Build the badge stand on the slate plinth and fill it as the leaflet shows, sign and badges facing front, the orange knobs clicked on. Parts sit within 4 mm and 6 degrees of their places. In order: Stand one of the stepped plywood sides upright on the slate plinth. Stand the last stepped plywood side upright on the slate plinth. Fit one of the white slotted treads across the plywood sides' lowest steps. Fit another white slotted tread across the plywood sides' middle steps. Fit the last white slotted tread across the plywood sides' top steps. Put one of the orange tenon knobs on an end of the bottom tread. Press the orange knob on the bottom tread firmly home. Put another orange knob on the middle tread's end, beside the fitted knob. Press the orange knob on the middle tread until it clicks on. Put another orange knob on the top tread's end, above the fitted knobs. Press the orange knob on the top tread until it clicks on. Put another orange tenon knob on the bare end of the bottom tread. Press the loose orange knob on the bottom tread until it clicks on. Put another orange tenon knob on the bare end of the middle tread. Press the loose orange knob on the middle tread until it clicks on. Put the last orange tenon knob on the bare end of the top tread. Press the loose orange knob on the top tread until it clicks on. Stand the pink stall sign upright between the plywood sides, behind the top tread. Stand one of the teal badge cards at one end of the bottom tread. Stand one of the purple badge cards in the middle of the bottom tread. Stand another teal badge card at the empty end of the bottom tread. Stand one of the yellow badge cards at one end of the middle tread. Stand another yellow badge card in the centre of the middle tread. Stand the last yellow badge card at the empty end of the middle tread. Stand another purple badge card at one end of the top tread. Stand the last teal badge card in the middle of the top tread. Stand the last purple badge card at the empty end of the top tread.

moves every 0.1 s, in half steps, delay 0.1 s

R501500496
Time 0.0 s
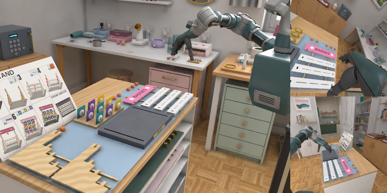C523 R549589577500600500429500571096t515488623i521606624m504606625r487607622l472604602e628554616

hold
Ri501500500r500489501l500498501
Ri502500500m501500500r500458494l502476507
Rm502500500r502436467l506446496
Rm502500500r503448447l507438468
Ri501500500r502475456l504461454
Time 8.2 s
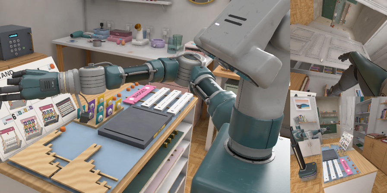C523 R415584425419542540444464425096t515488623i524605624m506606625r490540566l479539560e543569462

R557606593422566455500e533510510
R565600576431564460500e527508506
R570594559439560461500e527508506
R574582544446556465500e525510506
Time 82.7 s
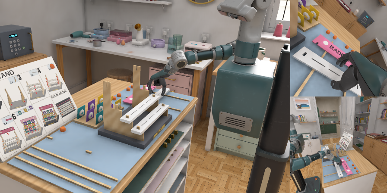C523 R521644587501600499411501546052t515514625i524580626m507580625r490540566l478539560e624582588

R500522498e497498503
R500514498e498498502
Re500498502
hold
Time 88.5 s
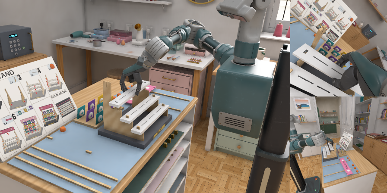C523 R491614516502600502411501545038t515521624i524574625m506574625r490543556l478542551e557559575

R500506498498500502500
R503508497
R503508497
R501510496498500500500
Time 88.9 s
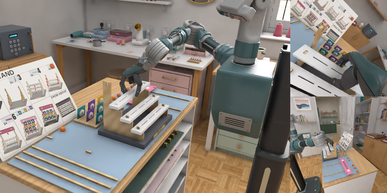C523 R491616517502600501411501545038t515521624i524574625m506574625r490543556l478542551e557560575

R500510498
R500510498
R500510498500500502500
R501510496
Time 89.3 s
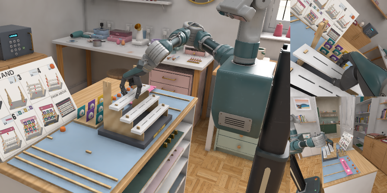C523 R491618516502600500411502545038t515521624i524574625m506574625r490543556l478542551e557562576

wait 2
R500502498t502526493i499486497m499487496
Rt501510498i500495499m500495499
Rt500499500i500501500m500501500
Rt500499500
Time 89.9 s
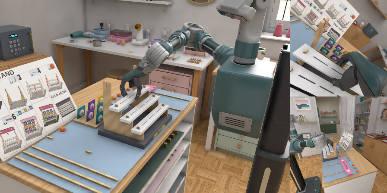C523 R491619517501600500411501545040t515519624i524574625m506575625r490543556l478542551e557563576

Rt500499500i500502500m500502500
Rt500499500i500502500m500502500
Rt500495500i500505500m500505500r500500501l500500501
Rt500493500i500506500m500506500r500498503l501498503
Rt500495500i500503500m500503500r500499503l501497504
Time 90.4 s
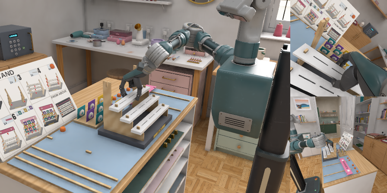C523 R491619517501600500411501545048t515516624i524579625m506579625r490543557l478542552e557563576

Rt500498500r500498506l500499504
R501498496t500501500m500499500r500500504l500499502
R501490496r500500504l500500502
R500480498r500500502e505482497
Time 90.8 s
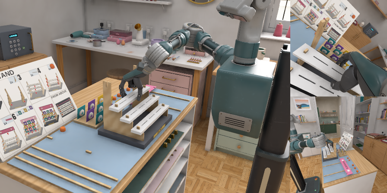C523 R491619516501600500411501545053t515513624i524581625m506581625r490541563l478540556e557562576

R500470500r500500502l501500502e508480500
R497462503t500502500i500498500m500498500r500499502l501499503
R487466520500498498500t500508500i500492500m500492500r500499502
R476474540500496498500t500503500i500498500m500498500
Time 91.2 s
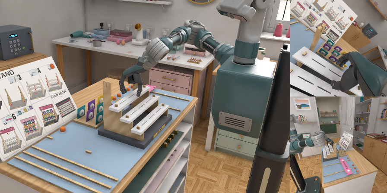C523 R490613518501600500411501545050t515514624i524580626m506579625r490541565l479539559e559559576

R465486562498496498500t501514498i499493499m500494498r500500499l500501499
R455492578498494500500t500502500i500496500m500497500r500500501l500501500
R452504583500494500500t500503500i500495500m500496500r500500501e525520518
R454516586502494500500t500500501i500496500m500497501r500500501e521518515
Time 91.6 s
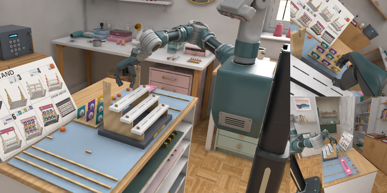C523 R482610532503600499409503541034t515523624i523572625m506573625r490540566l478539559e565562580

R460526585502494500500t500507499i500496499m500497499r500500499
R467532589500494500500t502522494i499490497m500490497r500500497l501500498
R481534592500494500500t500502500i500499500m500499500r500500499l500499500
R493534593502492502500t499494501i500503501r500500501
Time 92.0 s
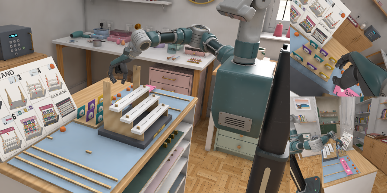C523 R473616552504600499407504537015t516535622i523565624m506566623r490540565l479540558e569568583

R505532594502492502500t499488503i501505502m500504502e541526520
R511530595502494502500e543522518
R515530594502494502500e536524514
R518532592500492502500e534522512
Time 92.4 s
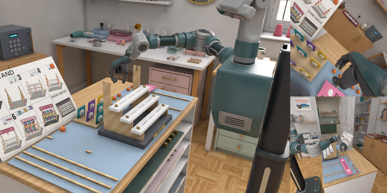C523 R474623573503600500405503532030t515525624i524569625m506570625r490540566l478539559e578573587

R518534592500492502500
R520534591502494502500
R522534591502494500500
R521534589502492500500
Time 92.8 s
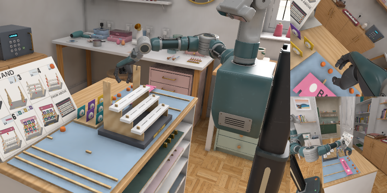C523 R478631594502600499404502526030t515524624i524569626m506570625r490540566l478539559e584578589

R518534582500492502500
R516532571500494502500
R513532550502496500500e496514499
R508532527
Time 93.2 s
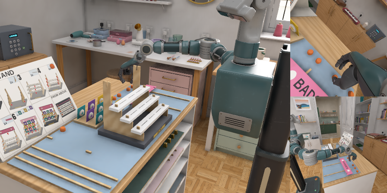C523 R481639611501600499402502521030t515524624i524569626m506570625r490540566l478539559e585582589

R504528509
R502524498
R501512496
R501502496
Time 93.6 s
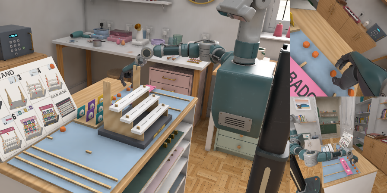C523 R482645614502600500402502521030t515524624i524569626m506570625r490540566l478539559e584584589

hold
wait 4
R501496496
hold
hold
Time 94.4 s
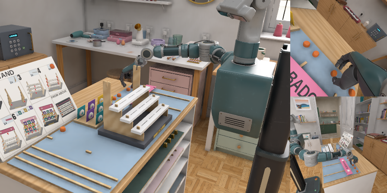C523 R482645614501600500402501521030t515524624i524569626m506570625r490540566l478539559e584584589

hold
R501502496
R501508496
R501516496
R500520498
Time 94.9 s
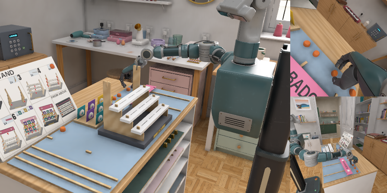C523 R482647614501600500402501521030t515524624i524569626m506570625r490540566l478539559e584585589

R500518498
R503510497
R503504497
hold
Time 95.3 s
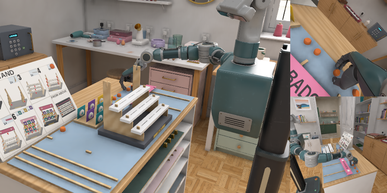C523 R482650614501600500402501521030t515524624i524569626m506570625r490540566l478539559e584586589

hold
Rt500504500i500497500m500497500
Rt500506500i500495500m500492500
Ri500494500m500495500
Rt500505500i500494500m500495500
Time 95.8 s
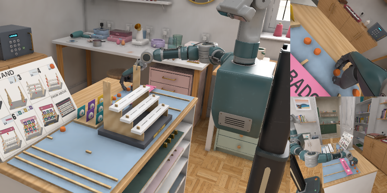C523 R482650614501600500402501521022t515528624i524566626m506565625r490540566l478539559e584587589

Rt500504500i500494500m500495500
Rt501511496i499495498m500494497r500500499l501501499
Rt502521492i498491496m499490495r500500497l501501497
Rt502523491i498491496m499489494
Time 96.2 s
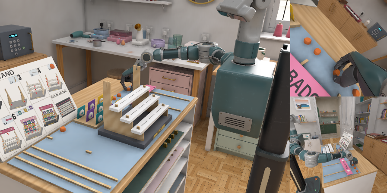C523 R482650614501600500402501521016t516531624i524561625m506562625r490540566l479539559e584587589

Rt502523491i498490496r500500497
Rt502524491i498489496m500487494r500500497l501500498
Rt502525490i498487496m500485494l501501498
Rt502526489i498487495r500500497l500501498
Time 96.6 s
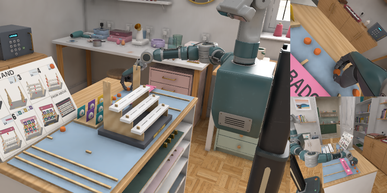C523 R482650614501600500402501521014t516533624i523561625m506562625r490540562l479540556e584587589

Rt502527489m499485493r500500497l500500498
R501496496l500500498
R500488498r500501497l500501498
R503476497500498500500
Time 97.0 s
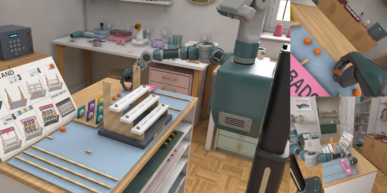C523 R482650614502600500402502521013t516533624i523560625m505562625r490540559l479540553e584586589

R509468488500494500500t501526490i498488496m501486494l500501498
R518464475500486500500
R530466460500478502500i498489496r500501499
R541468448500470502500
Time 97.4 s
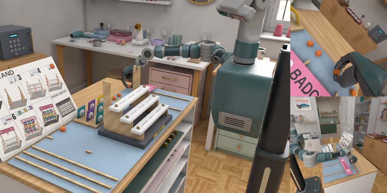C523 R485643611501600500401501513014t515532624i524560625m507562625r490541557l478541551e589584590

R549470439498464502500e548490507
R550470436498462500500r499502499
R550470434500462500500
R551472432498462502500t502525490
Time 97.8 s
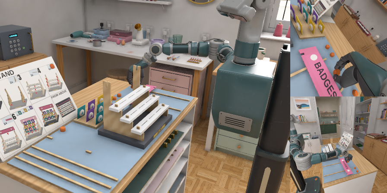C523 R495637598500600500401500487014t515532624i523560625m507562625r490543556l478541551e601582591

R550472434498460502500
R550472434498460502500t502524491i498490497m498486494
R548472433498462500500
R548472433498462500500
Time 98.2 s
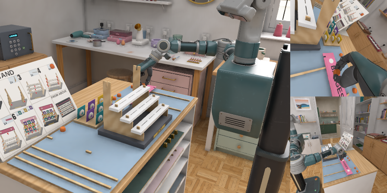C523 R506631584499600499409499459014t515532624i523560625m506562625r490543556l478541551e610582590

R546472433498460502500
R546474433498460500500t502523491i499490496m500487494
R544472432500462500500t502522492
R543472430500462500500
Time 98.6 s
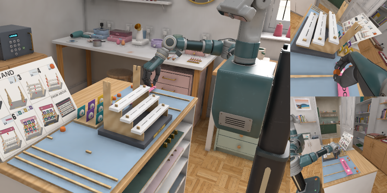C523 R516625570499600498425498434014t515533624i524560625m505562625r490543556l478541551e615582590

R543474428498460500500t501523491
R540476425498460500500
R534478426498462500500t502524490m500486493
R528484424498462500500
